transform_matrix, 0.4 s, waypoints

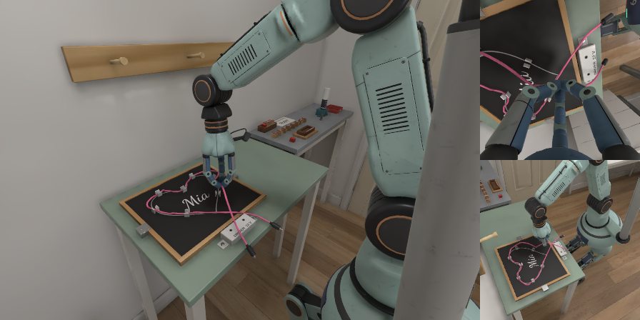R 372 75 891, -16 4 -99, -67 73 14, 0, tips 0 -5 147, 5 3 148, -10 6 148. Base. Camera -10 448 1271, 56 -66 -50, -75 -66 3
matrix: -0.729 -0.665 -0.159 0.372 -0.678 0.733 0.042 0.075 0.088 0.138 -0.986 0.891; gripper: 0.000; thumb: 0.000 -0.005 0.147; index: 0.005 0.003 0.148; middle: -0.010 0.006 0.148
base: 0.000 0.000 0.000

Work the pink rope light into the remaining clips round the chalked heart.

matrix: -0.822 -0.544 -0.167 0.375 -0.561 0.825 0.072 0.075 0.098 0.153 -0.983 0.897; gripper: 0.037; thumb: 0.000 0.021 0.129; index: -0.026 -0.015 0.118; middle: 0.024 -0.014 0.119
